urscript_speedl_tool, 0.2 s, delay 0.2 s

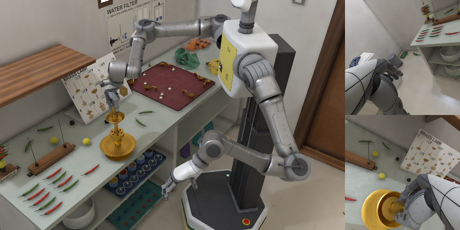R -256 915 1265, 20 94 -27, -56 34 76, 19, tips 15 31 134, 24 69 136, 5 62 133, -11 47 60. L 54 965 819, 0 100 0, 95 0 32, 104, tips 9 10 133, 25 -112 135, 7 -113 135, -11 -113 131. Base. Camera 1189, 1 60 80, 100 -2 0

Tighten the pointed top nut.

speedl(in_tool([-0.003, 0.003, 0.000, 0.00, 0.04, 0.11]), a=5) # right
rq_move(246) # right
set_thumb([0.000, 0.000, 0.000]) # right
set_index([0.000, 0.000, 0.000]) # right
set_middle([0.000, 0.000, 0.000]) # right
set_ring([0.000, 0.000, 0.000]) # right
speedl(in_tool([0.000, 0.000, 0.000, 0.00, 0.00, 0.00]), a=5) # left
rq_move(0) # left
set_thumb([0.000, 0.000, 0.000]) # left
set_index([0.000, 0.000, 0.000]) # left
set_middle([0.000, 0.000, 0.000]) # left
set_ring([0.000, 0.000, 0.000]) # left
set_base([0.000, 0.000, 0.00])
